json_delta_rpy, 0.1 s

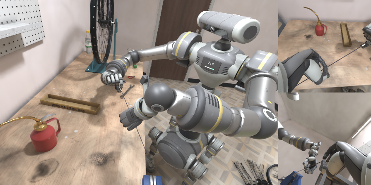R 602 -176 1087, 35 90 -26, 11 23 97, 0, tips 15 31 91, 16 45 92, 6 36 58, -9 34 51, -18 34 46. L 645 -54 1045, -59 -32 -74, -79 42 45, 0, tips 15 -33 90, 16 -43 91, 6 -37 57, -8 -34 51, -18 -34 47. Camera 938 215 1413, -64 -55 -54, -71 69 13

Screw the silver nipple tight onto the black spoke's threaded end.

{"right": {"position": {"x": 0.5, "y": -0.4, "z": -0.3}, "rotation": {"roll": 4.3, "pitch": 10.9, "yaw": -2.6}}}
